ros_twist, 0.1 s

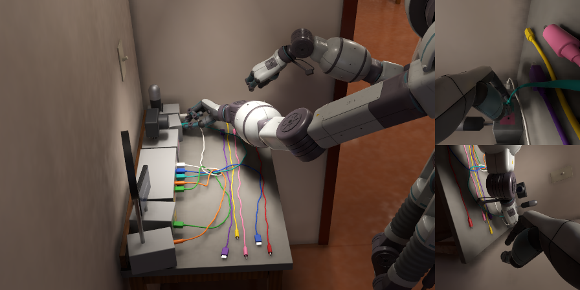R 573 -445 150, 38 -46 -80, 77 64 0, 8, tips 21 38 153, 24 78 155, 8 54 93. L 820 -311 42, 83 23 -51, -40 88 -26, 1, tips 17 -44 152, 26 -74 155, 9 -56 78. Base. Camera 326 1274 1084, 19 -80 -57, -98 -21 -4

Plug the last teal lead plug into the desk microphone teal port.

right_twist: {linear: {x: 0.000, y: 0.000, z: 0.000}, angular: {x: 0.00, y: 0.00, z: 0.00}}
right_gripper: {position: 0.008}
right_thumb: {thumb_x: 0.000, thumb_y: 0.000, thumb_z: 0.000}
right_index: {index_x: 0.000, index_y: 0.000, index_z: 0.000}
right_middle: {middle_x: 0.000, middle_y: 0.000, middle_z: 0.000}
left_twist: {linear: {x: 0.000, y: 0.000, z: 0.000}, angular: {x: 0.00, y: 0.00, z: 0.00}}
left_gripper: {position: 0.001}
left_thumb: {thumb_x: 0.000, thumb_y: 0.000, thumb_z: 0.000}
left_index: {index_x: 0.000, index_y: 0.000, index_z: 0.000}
left_middle: {middle_x: 0.000, middle_y: 0.000, middle_z: 0.000}
cmd_vel: {linear: {x: 0.000, y: 0.000}, angular: {z: 0.00}}
